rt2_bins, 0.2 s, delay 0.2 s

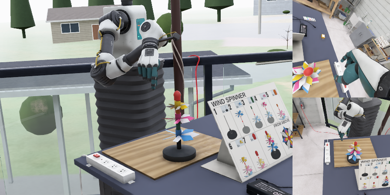R 431 -518 317, 0 0 -100, 40 -92 0, 33, tips 15 14 124, 15 80 125, 7 44 74, -10 40 66, -22 39 59. Base. Camera 1101 -1669 595, -51 83 -24, 86 51 -6

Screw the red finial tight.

0 128 128 128 128 128 128 167 128 128 128 128 128 128 128 128 128 128 128 128 128 128 128 128 128 128
